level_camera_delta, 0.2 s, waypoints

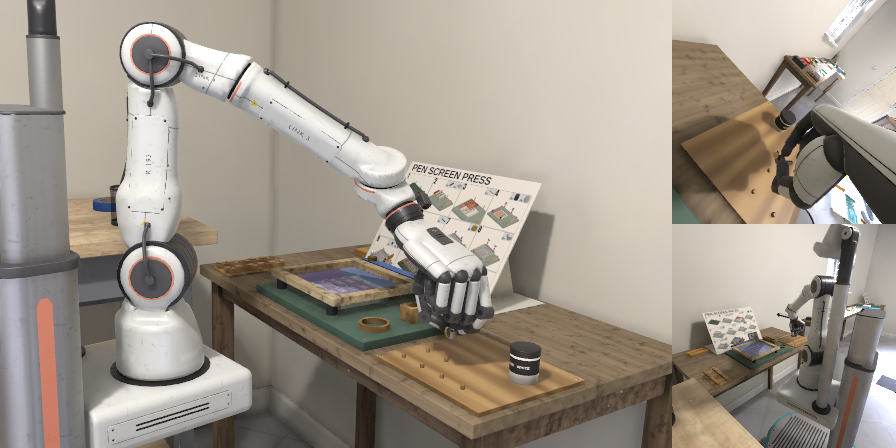R 199 406 1123, 2 100 -4, 76 -5 -65, 0, tips 25 50 154, 26 81 157, 9 63 93, -15 60 83, -31 58 75. Base. Camera 455, 1 20 98, 100 -3 0

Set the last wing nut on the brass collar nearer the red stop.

R481488604502468501499t500502498i501496498m500500500r500500500l501500500 B500500500
